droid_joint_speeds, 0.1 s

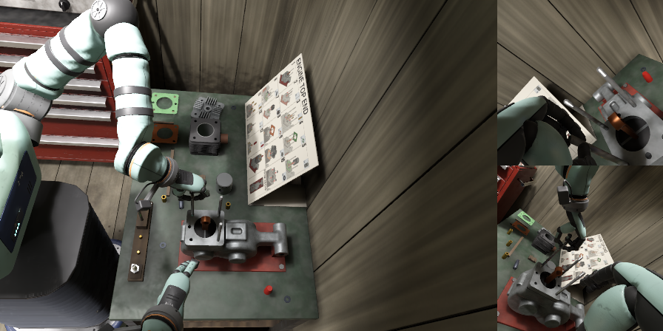R joints 65 76 -23 112 135 -82 7, 474 -184 1082, 7 20 -98, 37 91 21, 81, tips 13 -10 103, 18 89 104, 3 90 105. L joints 139 47 -108 117 103 -80 130, 486 37 1021, 4 1 -100, -99 -13 -4, 0, tips 15 -31 90, 16 -46 92, 5 -37 57. Torso joints 189. Base. Camera 512 -331 1797, 12 51 -85, 99 -2 13

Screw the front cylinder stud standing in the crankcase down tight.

[-0.02, 0.01, 0.02, 0.00, 0.01, 0.00, -0.01, 0.00, 0.000, 0.000, 0.000, 0.000, 0.000, 0.000, 0.000, 0.000, 0.000, -0.80, 0.70, 0.64, 0.05, -0.41, 1.25, -2.96, 1.00, 0.000, 0.000, 0.000, 0.000, 0.000, 0.000, 0.000, 0.000, 0.000, 0.000, 0.000, 0.000, 0.00]
